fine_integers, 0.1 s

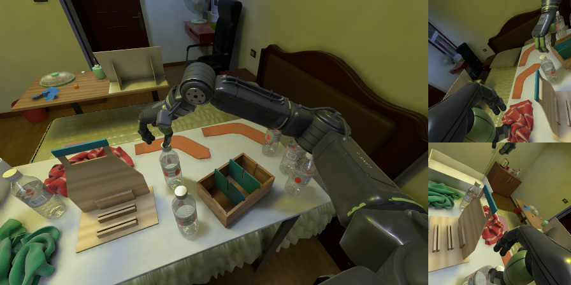R 509 -8 1090, 8 10 -99, 64 76 12, 30, tips 15 24 124, 24 69 125, 6 69 125, -10 40 66, -22 39 60. L 563 342 1218, 9 -9 -99, -62 78 -13, 23, tips 15 -28 124, 24 -65 126, 6 -66 126, -10 -41 66, -22 -39 59. Base. Camera 102 -27 1434, 69 -25 -68, -34 -94 0
50893,-759,108994,10628,29117,1852,2973,1479,2439,12431,2385,6890,12533,637,6934,12536,-957,3997,6572,-2162,3915,5994,56278,34237,121826,-10165,29143,-1789,2285,1494,-2801,12405,2398,-6547,12558,649,-6626,12552,-975,-4070,6567,-2163,-3886,5945,0,0,0

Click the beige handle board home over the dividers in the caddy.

51948,2698,110734,12899,28091,1787,3014,1478,2379,12419,2387,6884,12534,660,7001,12543,-967,3992,6500,-2135,3919,5950,56279,34259,121826,-10165,29143,-1806,2294,1487,-2792,12405,2400,-6542,12560,642,-6640,12504,-977,-4077,6548,-2143,-3878,5941,7,6,3
